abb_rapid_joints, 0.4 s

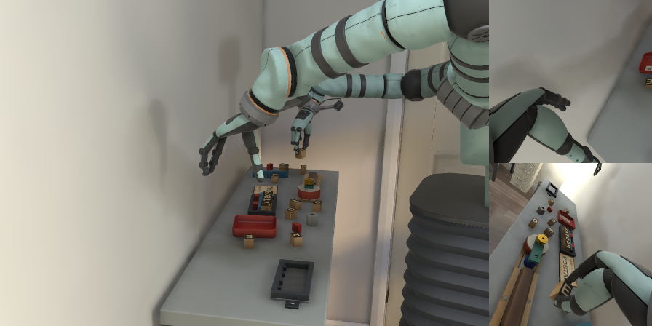R joints 58 52 -47 78 122 -79 -30, 547 -198 102, 0 1 -100, 19 98 1, 12, tips 13 21 104, 13 54 105, 5 37 53. L joints 44 123 -54 121 104 -37 35, 402 446 234, 0 0 -100, -100 0 0, 81, tips 13 10 103, 18 -89 104, 3 -90 105. Torso joints 269. Base. Camera -34 1216 513, 46 -84 -28, -88 -48 0
T_ROB_R: MoveAbsJ [58.4,51.9,-47.3,78.1,122.2,-79.1,-30.2], vmax, fine, tool0;
T_ROB_R: g_MoveTo 12.1;
T_ROB_R: Set_thumb [12.7,20.6,104.5];
T_ROB_R: Set_index [12.6,53.7,105.5];
T_ROB_R: Set_middle [5.5,36.9,53.2];
T_ROB_L: MoveAbsJ [44.5,123.4,-53.9,121.5,104.2,-36.8,35.4], vmax, fine, tool0;
T_ROB_L: g_MoveTo 80.6;
T_ROB_L: Set_thumb [12.7,10.3,103.3];
T_ROB_L: Set_index [17.8,-89.0,104.3];
T_ROB_L: Set_middle [3.4,-89.5,105.2];
Set_torso [269.3];
Set_base [0.0,0.0,0.0];

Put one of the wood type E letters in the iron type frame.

T_ROB_R: MoveAbsJ [58.0,52.5,-47.0,78.6,122.5,-79.1,-30.5], vmax, fine, tool0;
T_ROB_R: g_MoveTo 0.0;
T_ROB_R: Set_thumb [13.7,36.2,99.8];
T_ROB_R: Set_index [14.9,38.8,100.6];
T_ROB_R: Set_middle [5.4,36.9,53.1];
T_ROB_L: MoveAbsJ [44.5,123.8,-53.6,122.3,103.7,-37.0,36.4], vmax, fine, tool0;
Set_base [-5.2,107.0,9.7];
